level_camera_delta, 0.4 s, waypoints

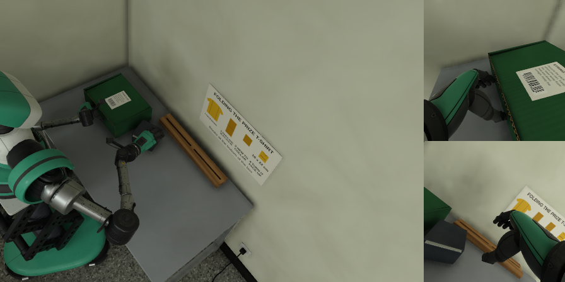R -21 1337 858, 35 81 47, 49 -59 64, 80, tips 15 -1 124, 22 94 125, 4 95 125, -13 95 121, -28 96 107. L -313 1469 1068, 35 87 35, 70 1 -71, 80, tips 14 0 125, 21 -95 125, 4 -94 125, -13 -95 121, -28 -96 107. Base. Camera 1534, 16 82 54, 98 -19 0

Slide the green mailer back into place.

R500500500500500500499t500500500i500499500m500499500r500499500l500499500 L508500508500500500501t501500499i500500500m500500500r500501500l500500500 B500500500
